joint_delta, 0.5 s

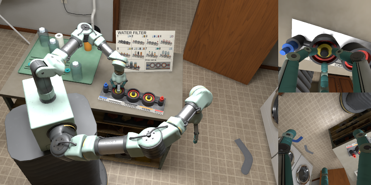R joints 117 31 -108 60 -111 122 74, 599 -284 321, 0 0 -100, 0 100 0, 142, tips 0 -82 147, 71 41 147, -71 41 147. L joints 95 49 -108 113 -119 91 48, 449 241 72, -1 0 -100, 98 18 -1, 41, tips 0 28 147, 24 -14 146, -25 -15 147. Torso joints 381. Base. Camera 60 -722 1321, 31 55 -78, 92 -39 9

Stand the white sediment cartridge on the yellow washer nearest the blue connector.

R500500500501500500500500 L523514503510512519487511t500508500i507496500m493497499 B500500500
